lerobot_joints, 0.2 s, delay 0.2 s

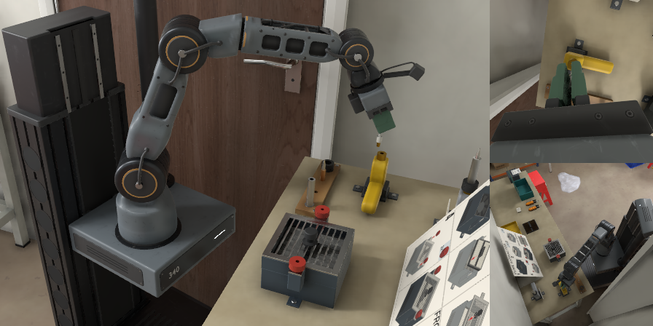R joints -36 13 85 0 55 0, 490 310 184, 37 27 -89, 59 -81 0, 6. Torso joints 297. Base. Camera 859 -764 740, -48 71 -52, 82 57 2
{"j1.pos": -35.7, "j2.pos": 12.8, "j3.pos": 84.6, "j4.pos": 0.1, "j5.pos": 55.3, "j6.pos": -0.2, "grip.pos": 6, "t1.pos": 296.7, "forward.pos": 0.0, "left.pos": 0.0, "turn_left.pos": 0.0}

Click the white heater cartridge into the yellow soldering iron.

{"j1.pos": -36.0, "j2.pos": 14.8, "j3.pos": 83.4, "j4.pos": 0.0, "j5.pos": 54.0, "j6.pos": 0.1, "grip.pos": 0, "t1.pos": 296.7, "forward.pos": 0.0, "left.pos": 0.0, "turn_left.pos": 0.0}
